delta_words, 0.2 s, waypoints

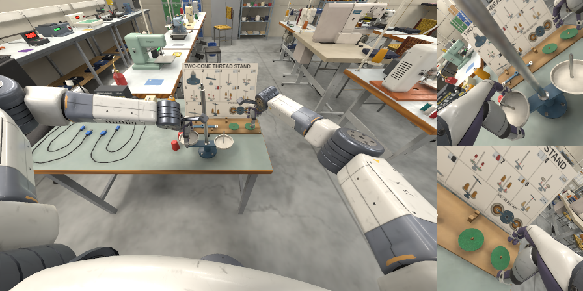R 176 496 626, 0 100 0, 0 0 100, 68, tips 15 5 125, 24 89 126, 6 88 125, -10 40 66, -21 39 59. L -133 456 460, 0 100 0, 0 0 -100, 82, tips 15 0 125, 23 -99 126, 6 -95 125, -10 -43 56, -22 -42 51. Camera 558, 0 74 67, 100 0 0

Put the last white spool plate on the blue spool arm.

R right 0 open 1t500500500i500500500m500501500r500500501l500500500 L down 22 tipright 1 close 15t500494500i500502500m500505500r500501500l501501501
